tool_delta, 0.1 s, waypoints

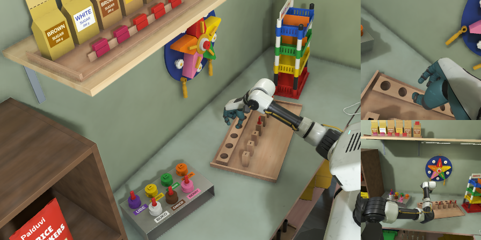R 100 1091 1235, -7 100 -1, -85 -6 53, 13, tips 15 27 124, 15 66 126, 6 44 74, -10 40 66, -22 39 60. Base. Camera 1250, -7 65 76, 99 10 0

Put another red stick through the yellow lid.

R385457506502496489499t500500500i500500499m500500500r500500500l500500500 B500500500
